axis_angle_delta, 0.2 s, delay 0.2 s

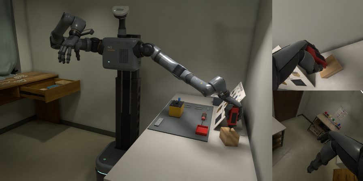R 585 -84 457, 0 0 -100, 100 0 0, 96, tips 17 -13 122, 29 106 123, 6 107 125, -18 107 121. L 361 812 157, -1 1 -100, 25 -97 -1, 36, tips 16 -21 123, 26 -73 125, 6 -74 125, -14 -68 121. Base. Camera 1552 603 613, -92 -29 -28, -31 95 3

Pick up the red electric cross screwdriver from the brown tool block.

right position: 0.0 0.0 0.0
left position: 0.0 0.0 2.6; rotation: -0.91 0.40 -0.09 0.1; gripper: 2.1; thumb: 0.4 -3.1 -1.0; index: -0.2 2.2 -0.6; middle: 0.0 1.3 -0.4; ring: 0.0 0.1 0.0
base: 0.0 0.0 0.0
